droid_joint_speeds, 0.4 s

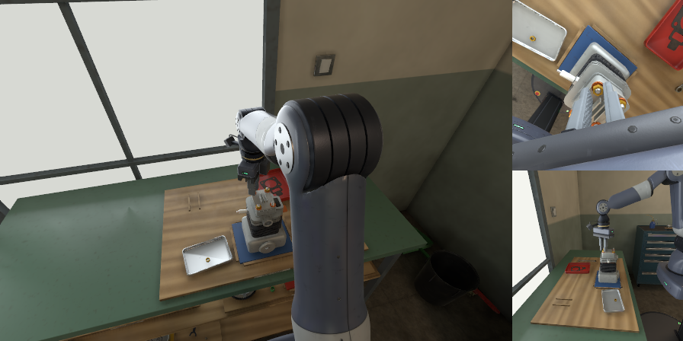R joints -2 31 79 0 71 127, 527 17 238, -1 0 -100, 82 -57 -1, 18. Torso joints 543. Base. Camera 23 133 757, 73 -18 -65, -24 -97 0

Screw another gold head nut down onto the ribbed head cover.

[0.00, -0.02, -0.02, 0.00, 0.03, -2.25, 0.84, 0.000, 0.000, 0.000, 0.000]
